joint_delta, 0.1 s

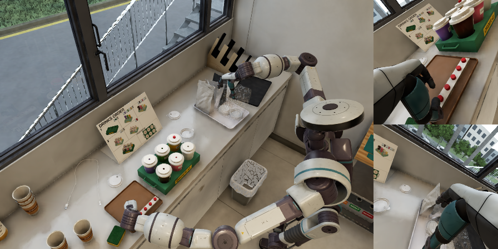R joints 148 82 -115 125 -116 92 -101, 583 -470 340, 0 -1 -100, 77 -64 0, 116, tips 21 -10 153, 30 126 155, 6 126 155. L joints 80 37 -44 48 89 -69 -60, 907 381 49, 3 -5 -100, -57 82 -6, 15, tips 24 -33 133, 26 -83 135, 9 -54 93. Torso joints 502. Base. Camera 431 1090 1579, 18 -68 -71, -96 -27 1

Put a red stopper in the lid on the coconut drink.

Rt500500500i500500500m500500500 L494491503482499508484498t500498499i500501500m500500501 B500500500
